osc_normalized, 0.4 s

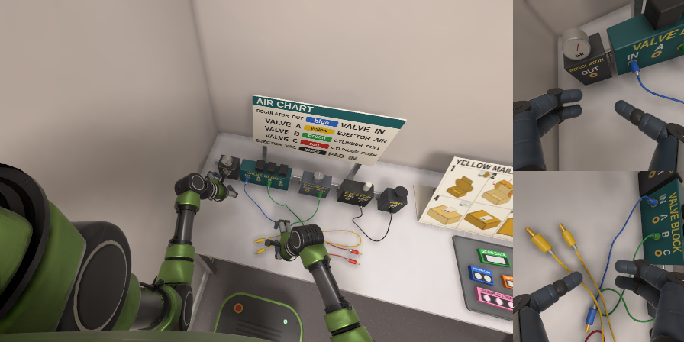R 401 11 60, 53 39 -75, 81 3 58, 40, tips 0 -29 129, 12 28 130, -12 28 131. L 547 263 107, 69 7 -72, -25 -91 -34, 40, tips 0 29 130, 12 -28 130, -12 -28 131. Base. Camera 99 17 964, 52 13 -84, 24 -97 0

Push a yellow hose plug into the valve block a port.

[-0.091, 0.161, -0.122, -0.053, 0.325, 0.207, 0.37, 0.000, 0.000, 0.000, 0.000, 0.000, 0.000, 0.000, 0.000, 0.000, -0.036, 0.118, 0.025, 0.073, -0.021, -0.044, 0.36, 0.000, 0.000, 0.000, 0.000, 0.000, 0.000, 0.000, 0.000, 0.000, 0.000, 0.000, 0.000]
